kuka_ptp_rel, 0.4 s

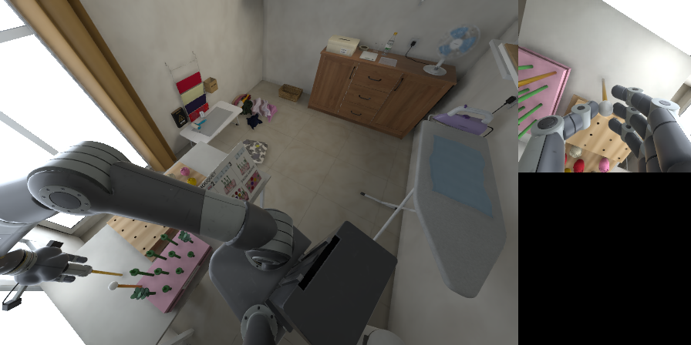R joints -36 49 23 76 -39 69 6, 480 510 1001, 0 0 -100, 78 62 0, 20, tips 0 -21 175, 30 19 177, 0 22 178, -30 18 177. Torso joints 838. Base. Camera -9 107 1696, 41 -40 -82, -70 -71 0

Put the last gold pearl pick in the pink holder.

PTP_REL {A1 0.70, A2 -3.11, A3 0.35, A4 0.70, A5 0.32, A6 2.71, A7 -1.77}
GRIP(4.9)
SET_thumb({thumb_x 0.0, thumb_y -2.3, thumb_z 1.3})
SET_index({index_x 0.0, index_y 0.9, index_z 0.3})
